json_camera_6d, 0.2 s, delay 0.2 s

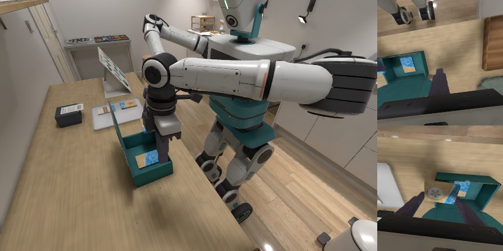R -190 -14 775, -35 82 46, 38 57 -73, 101. L -76 96 499, -8 81 58, 44 55 -71, 0. Base. Camera 1404, 0 -79 -61
{"right": {"position": [-0.190, -0.014, 0.775], "rotation": [0.859, 0.079, 0.505, 0.376, 0.573, -0.729], "gripper": 0.101}, "left": {"position": [-0.076, 0.096, 0.499], "rotation": [0.896, -0.200, 0.398, 0.438, 0.552, -0.710], "gripper": 0.000}, "base": [0.000, 0.000, 0.000]}

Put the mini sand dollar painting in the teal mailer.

{"right": {"position": [-0.183, 0.058, 0.711], "rotation": [0.834, 0.047, 0.549, 0.436, 0.554, -0.709], "gripper": 0.091}, "left": {"position": [-0.076, 0.096, 0.499], "rotation": [0.896, -0.200, 0.397, 0.438, 0.553, -0.709], "gripper": 0.000}, "base": [0.000, 0.000, 0.000]}
